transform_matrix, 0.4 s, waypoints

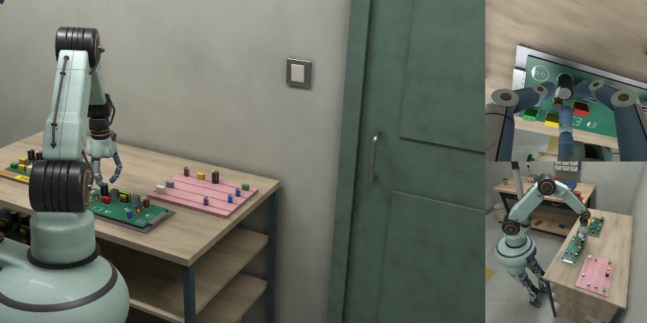R 437 278 71, 0 1 -100, -23 -97 0, 30, tips 0 -23 146, 20 12 146, -20 11 146. Base. Camera -924 -955 918, 81 43 -40, 47 -88 1
matrix: 0.972 -0.234 -0.003 0.437 -0.234 -0.972 0.006 0.278 -0.004 -0.005 -1.000 0.071; gripper: 0.030; thumb: 0.000 -0.023 0.146; index: 0.020 0.012 0.146; middle: -0.020 0.011 0.146
base: 0.000 0.000 0.000

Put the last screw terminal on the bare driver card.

matrix: 0.979 -0.203 -0.005 0.482 -0.203 -0.979 0.000 0.213 -0.005 0.001 -1.000 0.099; gripper: 0.008; thumb: 0.000 -0.018 0.145; index: 0.013 0.008 0.144; middle: -0.013 0.007 0.144
